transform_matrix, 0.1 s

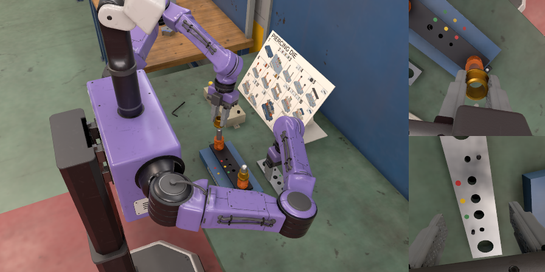R 501 -72 66, 0 0 -100, -100 1 0, 80. L 352 119 200, -17 -10 -98, -52 85 0, 28. Base. Camera -37 -735 1077, 26 65 -71, 93 -37 -1
right matrix: -0.006 -1.000 0.005 0.501 -1.000 0.006 0.000 -0.072 0.000 -0.005 -1.000 0.066; gripper: 0.080
left matrix: -0.837 -0.519 -0.171 0.352 -0.509 0.855 -0.101 0.119 0.199 0.002 -0.980 0.200; gripper: 0.028
base: 0.000 0.000 0.000

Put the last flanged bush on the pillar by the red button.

right matrix: -0.006 -1.000 0.005 0.501 -1.000 0.006 0.001 -0.073 -0.001 -0.005 -1.000 0.066
left matrix: -0.838 -0.519 -0.170 0.353 -0.509 0.855 -0.101 0.119 0.198 0.002 -0.980 0.198; gripper: 0.018
